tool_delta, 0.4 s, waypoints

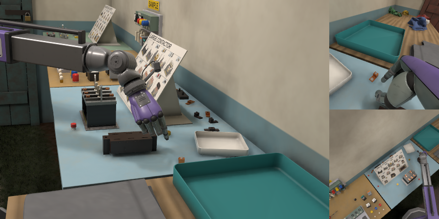R 19 406 946, 40 89 20, 30 8 -95, 7, tips 15 30 122, 16 66 123, 7 37 86, -8 31 78, -18 33 70. Base. Camera 479, 2 34 94, 100 -5 0

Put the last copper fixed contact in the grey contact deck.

R506555536484506531501t500499500m500500500r500500499l500500500 B500500500
